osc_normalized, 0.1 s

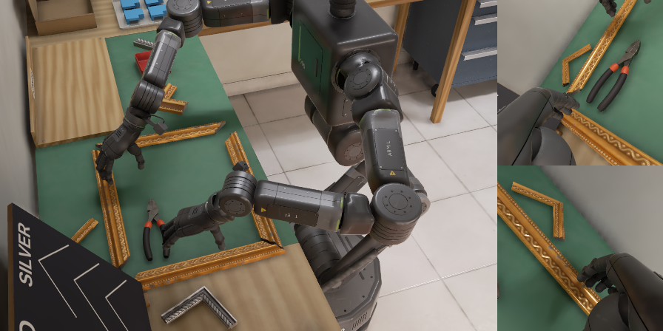R 593 12 58, -1 0 -100, 96 29 -1, 76, tips 15 1 125, 21 92 126, 4 93 126, -13 92 122, -27 92 108. L 473 340 107, 0 0 -100, -87 50 0, 96, tips 15 12 123, 21 -106 124, 4 -107 125, -12 -107 122, -28 -104 102. Base. Camera 603 1154 1109, -22 -70 -69, -95 30 0

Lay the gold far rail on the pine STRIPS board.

[0.099, 0.067, -0.005, -0.004, -0.014, -0.121, -0.59, 0.000, 0.000, 0.000, 0.000, 0.000, 0.000, 0.000, 0.000, 0.000, 0.000, 0.000, 0.000, 0.000, 0.000, 0.000, 0.000, 0.000, 0.000, 0.000, 0.000, 0.000, -1.00, 0.000, 0.000, 0.000, 0.000, 0.000, 0.000, 0.000, 0.000, 0.000, 0.000, 0.000, 0.000, 0.000, 0.000, 0.000, 0.000, 0.000, 0.000]
